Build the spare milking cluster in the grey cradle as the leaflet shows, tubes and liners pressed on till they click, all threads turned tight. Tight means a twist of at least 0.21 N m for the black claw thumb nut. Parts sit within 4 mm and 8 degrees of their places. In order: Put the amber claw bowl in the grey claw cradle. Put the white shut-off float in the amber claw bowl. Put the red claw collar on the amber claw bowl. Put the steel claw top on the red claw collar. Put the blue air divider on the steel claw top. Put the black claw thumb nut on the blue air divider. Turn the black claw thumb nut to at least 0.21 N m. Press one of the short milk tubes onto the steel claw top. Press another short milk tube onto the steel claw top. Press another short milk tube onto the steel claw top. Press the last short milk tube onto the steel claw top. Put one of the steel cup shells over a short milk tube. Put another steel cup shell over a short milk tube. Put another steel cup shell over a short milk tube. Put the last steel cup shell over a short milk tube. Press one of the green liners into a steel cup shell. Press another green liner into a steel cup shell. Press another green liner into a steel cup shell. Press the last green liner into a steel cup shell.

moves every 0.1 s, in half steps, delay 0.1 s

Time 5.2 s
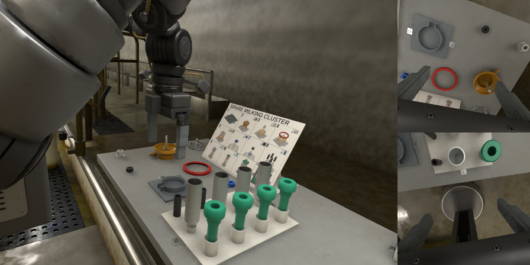C516 R487552380500600500562500421110e509449329 L469555483500600500438500579110e408472477

hold
R500496500 L500496500
R500484500e500484500 L500484500e500484500
R500468500e500468500 L500468500e500468500
R499452498e499454498 L499452498e500454500
R499442498e497450495 L499442498e501448497
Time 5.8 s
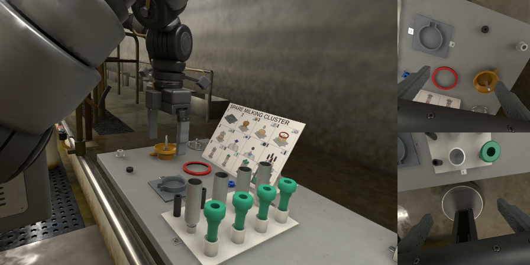C516 R487548380500600500562500421110e509444329 L469550484500600500438500579110e408467477

R500446500e498450497 L500444500e499450498
R500450500e499452498 L500450500e500452500
R500456500e501456502 L500458500e500456500
R500454500e500454500 L500456500e500454500
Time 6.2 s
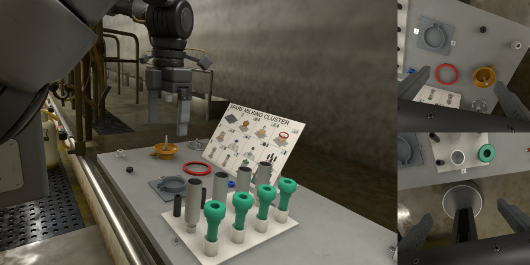C516 R487539380500600500562500421110e508437328 L469541483500600500438500579110e408459477

R500456500e501454502 L500454500e500454500
R499452498e500452500 L500452500e500452500
R499454498e501454502 L500454500e500454500
R500462500e503458505 L500462500e499458503
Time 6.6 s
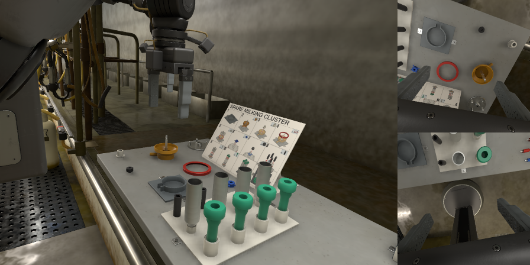C516 R487530380500600500562500421110e508427328 L469532483500600500438500579110e408450477

R500478500e504470509 L500478500e500472504
hold
L500500500
hold
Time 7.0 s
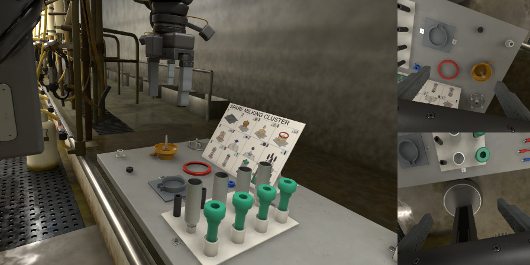C516 R487524380500600500562500422110e509421329 L469527484500600500438500579110e408444477

hold
hold
B501500499
B508500493
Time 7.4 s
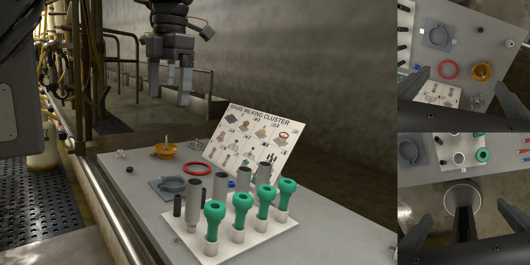C516 R487524380500600500562500422110e509421329 L469527483500600500438500579110e408444477

B522500481
B537499468
L515506505 B547498459
B553498454
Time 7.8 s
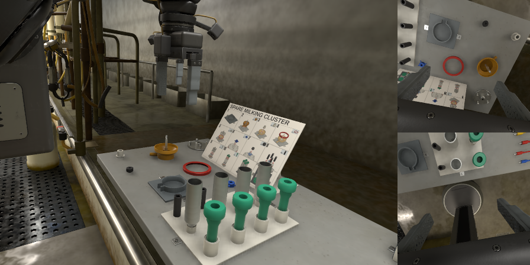C516 R494524380501600500558500418110e515421329 L481526484501600500442500582110e422444482

L509502499 B553498456
B546498461
B534499470
B520499483
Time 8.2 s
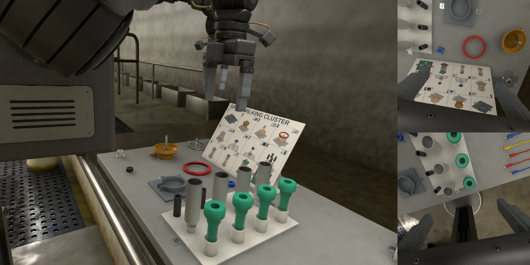C516 R520525380499600500546500411110e530421326 L521527485499600500454500589110e459444490

L487494499
hold
hold
hold
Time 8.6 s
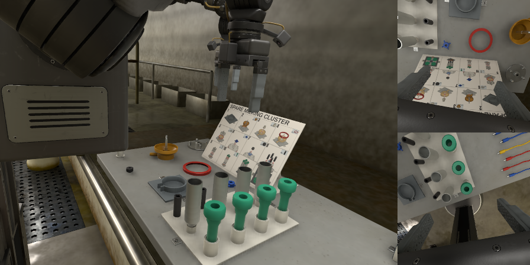C516 R523524379500600500544500410110e534421325 L528527484500600500456500590110e467444491

hold
hold
hold
hold
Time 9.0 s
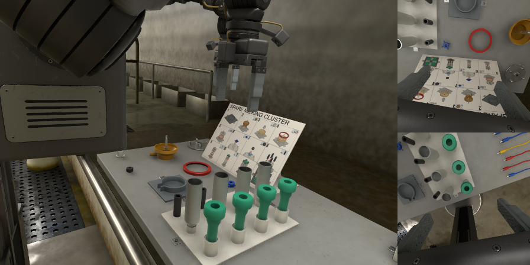C516 R524525379500600500544500410110e534421325 L528527484500600500456500590110e467444491

R496498500
hold
hold
L488516510500514500460
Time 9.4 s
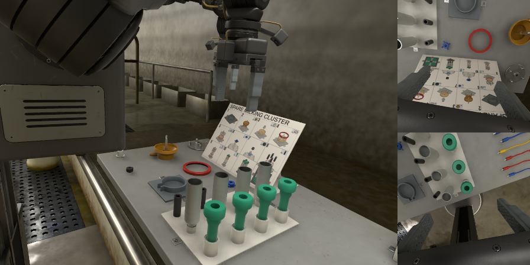C516 R523524379500600500544500410110e534421325 L527527484500600500456500590110e467444491

L471530521500530500460
L459540529500538500460
L457542533500540500460
L457544533500542500460
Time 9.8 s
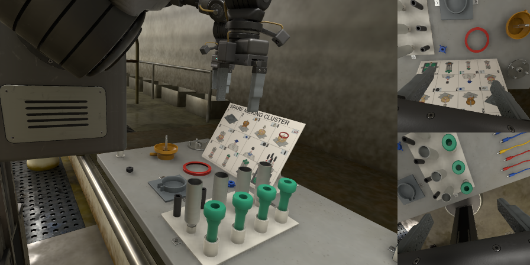C516 R523524379500600500544500410110e534421325 L523531487500600500471500596089e463446495

L459542529500542500466
L461542528500542500500e466530536
L459542529500542500500
L459542532500540500500
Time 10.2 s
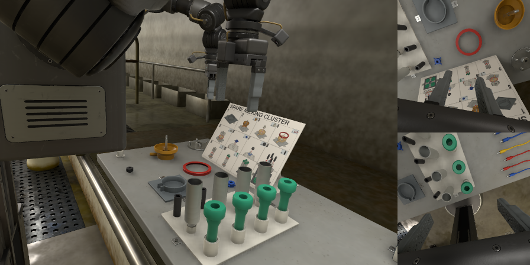C516 R523524379500600500544500410110e534421325 L514541494500600500503500600040e455452504

L459542532500540500500e465536534
L459542532500542500500e465540534
L457542530500542500500
L457542530500542500500
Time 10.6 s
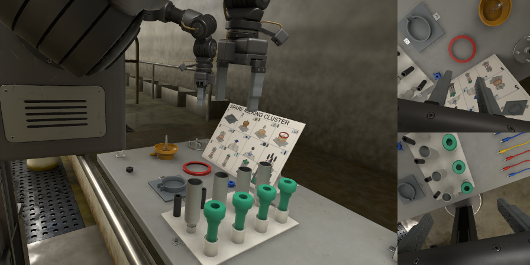C516 R523524379500600500544500410110e534421325 L507548500500600500528500596040e450458509

L457542530500542500500e464536526
L460542531502542499500e464540526
L460542531500540500500e465536523
L457544530500542500500e464540521
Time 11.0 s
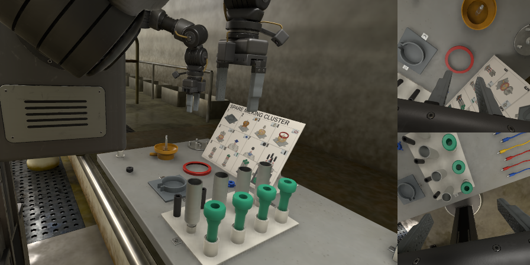C516 R523524379500600500544500410110e534421325 L498558506500600500557500582040e441466515

L457544530501542502500e461538521
L457542530502542499500e461536518
L460540531500540500500e465536516
L460542531500542500500e462538515
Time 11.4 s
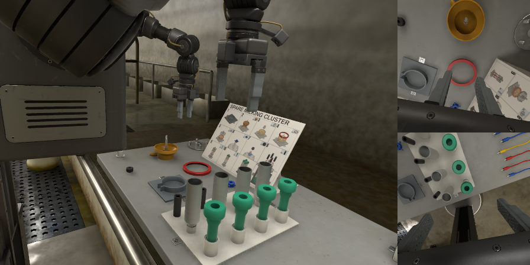C516 R523524379500600500544500410110e534421325 L490566513500600500578500563040e433473519

L460542531500542500500e463534512
L457542530502542499500e462532511
L457542530502542499500e459536510
L457542530500540500500e460536509
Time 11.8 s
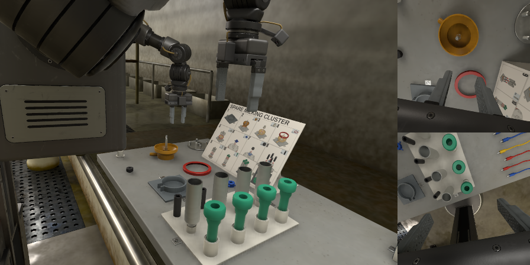C516 R523524379500600500544500410110e534421325 L482575519500600500592500538040e426480521

L459542532500540500500e464536507
L462540529500540500500e466530506
L464538526500536500500e473524503
L478522517500522500500e484516501
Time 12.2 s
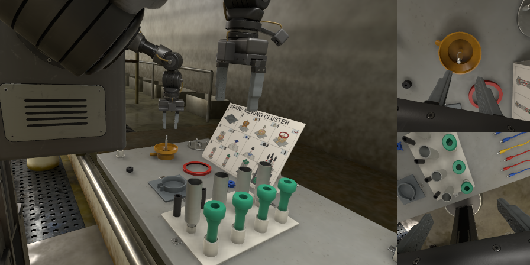C516 R523524379500600500544500410110e534421325 L475582524500600500599500515040e420485522

L490508507
L500500500502502499500
L501498497
hold
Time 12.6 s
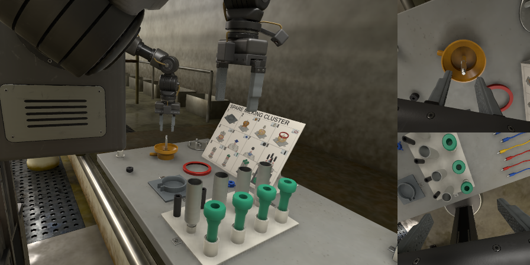C516 R523524379500600500544500410110e534421325 L472585526500600500600500505040e418487522

hold
L500524500500500500488
L500548500501502502500
Re498500501 L500568500e517542501
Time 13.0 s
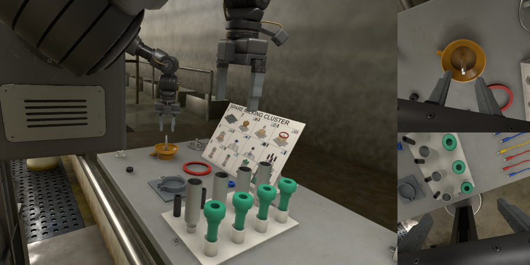C516 R523524379500600500544500410110e534421325 L472588526500600500600500504035e419489522

L502572499500502500500
L499564498
L500548500
L500526500
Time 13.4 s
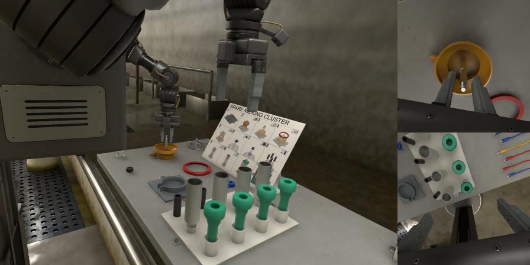C516 R523524379500600500544500410110e534421325 L472600526500600500600500503028e422496522

hold
hold
hold
hold
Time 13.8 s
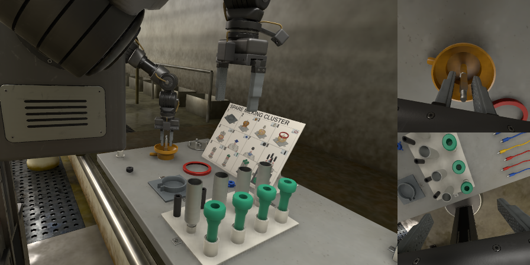C516 R523524379500600500544500410110e534421325 L472603526500600500600500503028e423497522

L500500500500500500472
hold
hold
hold
hold
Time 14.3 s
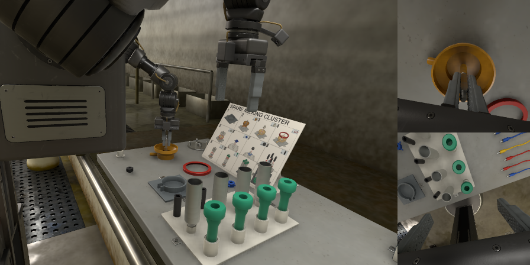C516 R523524379500600500544500410110e534421325 L472604526500600500600500503010e423497522

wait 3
L499498498
L499496498
L501480497500498500500
L505454492500494500500
L511442469500488500500
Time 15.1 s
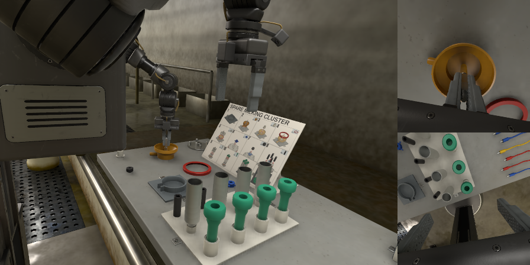C516 R523524379500600500544500410110e534421325 L472601526500600500600500504009e421496522

L521446436500482500500
L531462408500480500500e531482499
L537480395498478501500
L539492391498478501500
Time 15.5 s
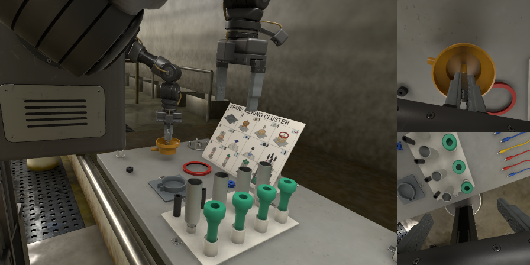C516 R523524379500600500544500410110e534421325 L476592513500600501599500516009e426492522

L538498390498476501500
L539498391500476500500
L538498390500476500500e587504480
L536496391500478500500e592500473
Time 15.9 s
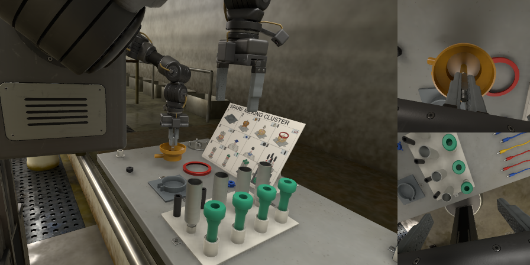C516 R523524379500600500544500410110e534421325 L483592494500600500596500530009e436494520

L536496391500478500500
L539496391500476500500
L538496390498476501500
L533496400498478501500
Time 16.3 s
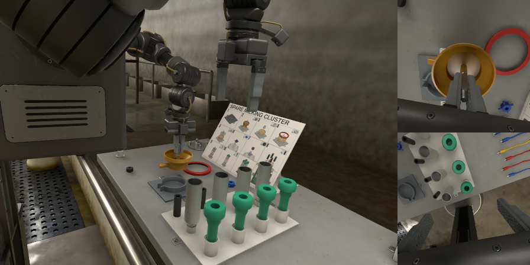C516 R523524379500600500544500410110e534421325 L490591472500600501590500544009e455495513

L528496415497482499500
L520498442499488498500e553500464
L510498472
hold
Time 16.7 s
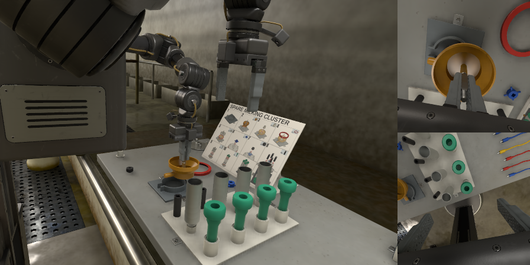C516 R523524379500600500544500410110e534421325 L496591456500600500584500555009e470497504

hold
L498500501
L496500500
L479498497
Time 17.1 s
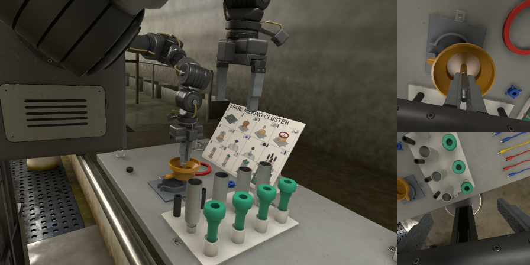C516 R523524379500600500544500410110e534421325 L496591455500600500583500555009e472496504

L462498493
L458500494
L466506496501502502500
L477512498
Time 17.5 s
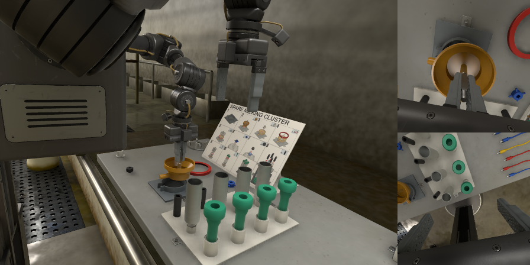C516 R523524379500600500544500410110e534421325 L491591454500600500583500555009e470497505

L487520499
L494524499
L497526499
L500528500
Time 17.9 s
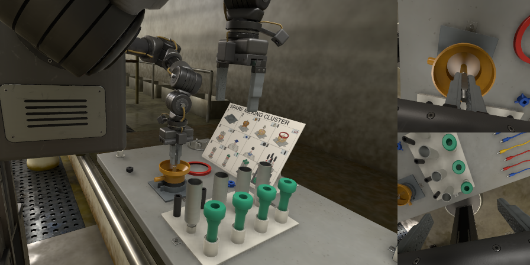C516 R523524379500600500544500410110e534421325 L487594454499600500584500554009e469500505

L500528500
L500526500
L499524498
L499516498
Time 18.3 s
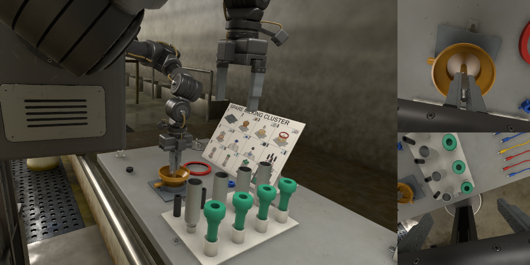C516 R523524379500600500544500410110e534421325 L487600454499600500584500555009e469505505

hold
hold
hold
L500504500500500500530
L500502500
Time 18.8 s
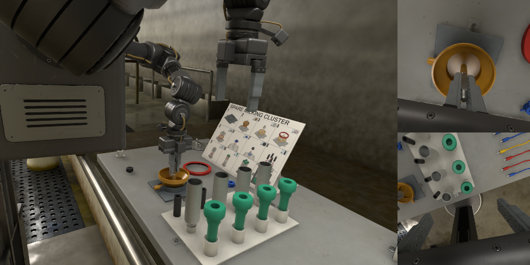C516 R523524379500600500544500410110e534421325 L487602454499600500584500555009e469506504

L500500500
L500494500
L500476500
L498458504
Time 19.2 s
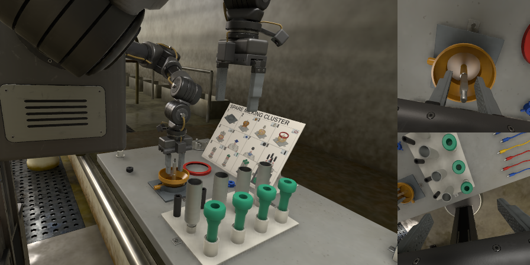C516 R523524379500600500544500410110e534421325 L487601454499600500584500555039e469505505

L484454527504500502500
L467462552509500506500e476446522
L450482580513500508500e464446526
L442500595513500508500e445464533
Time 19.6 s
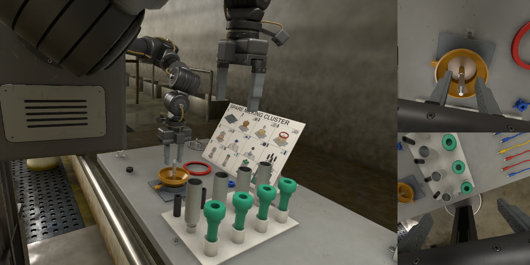C516 R523524379500600500544500410110e534421325 L485594458498600503584500555039e466499507

L437510601514498510500
L435512599514498510500
L431512595515500509500
L424512589515500509500
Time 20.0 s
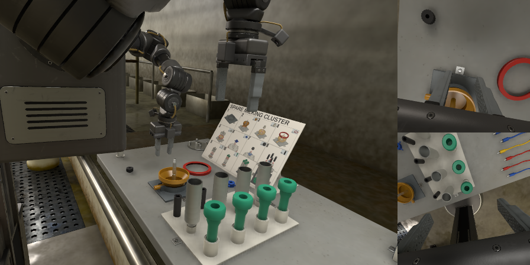C516 R523524379500600500544500410110e533421325 L473594478492599512583500555039e454494514

L420512585515500509500e427502523
L415512582514500510500e423502521
L411512576514500510500e424502518
L407512570515500509500e420510516
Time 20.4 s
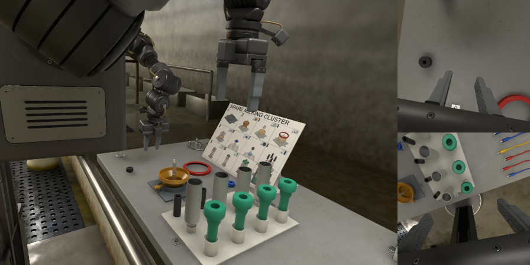C516 R523524379500600500544500410110e534421325 L455597497485596522583500555039e434495520

L402510566515500509500e416514509
L400510562515500509500e412514507
L399510561515498509500e410512504
L398512556514500510500e413510499
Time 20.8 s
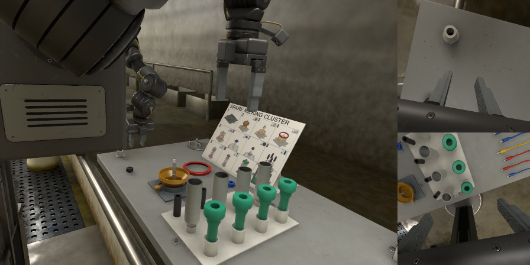C516 R523524379500600500544500410110e534421325 L438599508480593531583500555039e421497522

L412508548513500508500
L431506537512500507500
L461504521
L485502507
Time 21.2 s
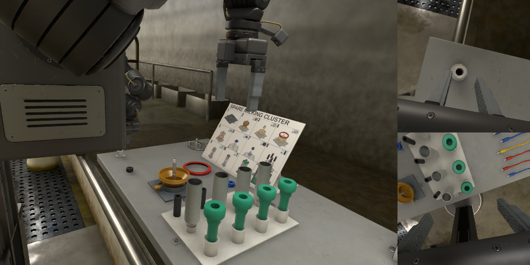C516 R523524379500600500544500410110e534421325 L420601519474588539583500555039e404499521

hold
hold
hold
hold
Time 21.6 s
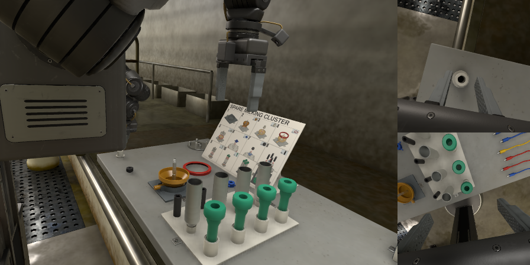C516 R523524379500600500544500410110e534421325 L419601519474588539583500555039e404499521

L500524500e504516500
L500548500e508534497
L500558500e506540498
L500548500
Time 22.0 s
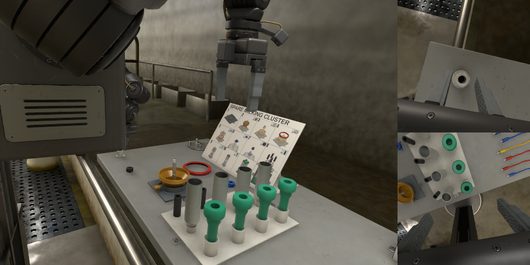C516 R523524379500600500544500410110e534421325 L419607519474588539583500556039e406504521

L500530500
hold
hold
hold
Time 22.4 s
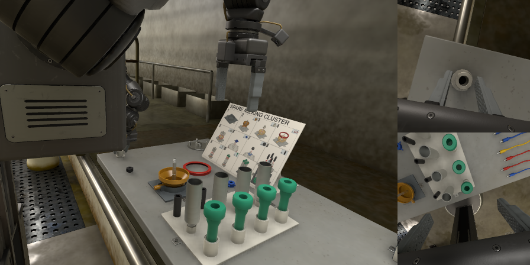C516 R523524379500600500544500410110e534421325 L419613519474588539583500555039e407506521

hold
L500500500500500500477
L502500499
hold
hold
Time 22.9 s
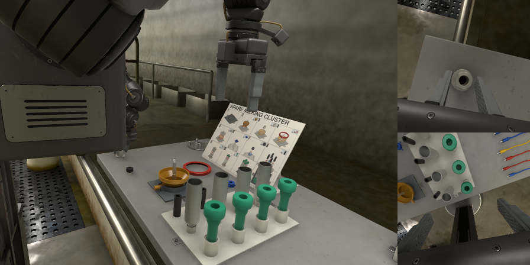C516 R523524379500600500544500410110e534421325 L419613519474588539583500555028e407506521

hold
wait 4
L499496498
L501490497
L512472492
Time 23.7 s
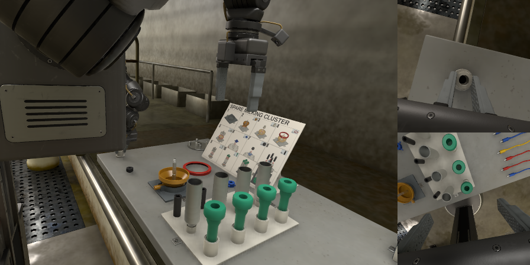C516 R523524379500600500544500410110e534421325 L419612519474588539583500555025e407506521

L530456483
L558452467
L583456456e611494502
L599458448e649482494
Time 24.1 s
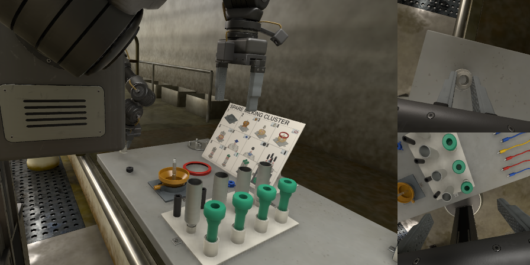C516 R523524379500600500544500410110e534421325 L427605515475588539583499555025e411504521

L602458444e664462484
L596460442e667444471
Re500500500 L594458439e660436453
Re502500499 L589458435e650434441
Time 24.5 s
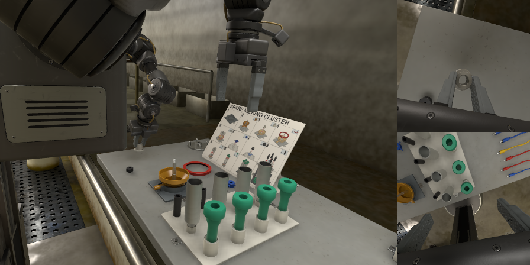C516 R523524379500600500544500410110e534421325 L446596504474588540583499555025e442498518

L586458430e631440434
L580460425498500501500e612454430
L578460418e603450424
L572460416e598446413
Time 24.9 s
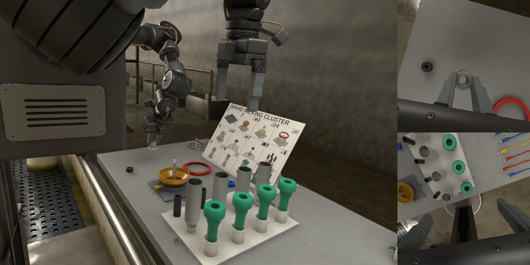C516 R523525379500600500544500410110e534421325 L465587488474588539583500555025e474484502

L569458412e587450413
L563458407e573460414
L560460404e568454406
L560464404e562448398
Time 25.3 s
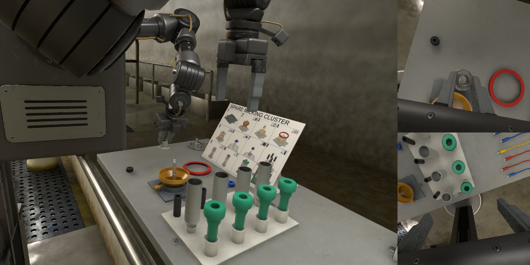C516 R523524379500600500544500410110e534421325 L476580472474588539583500555025e486477488

L557472408e552462404
L543500427
L529524453
L512528478
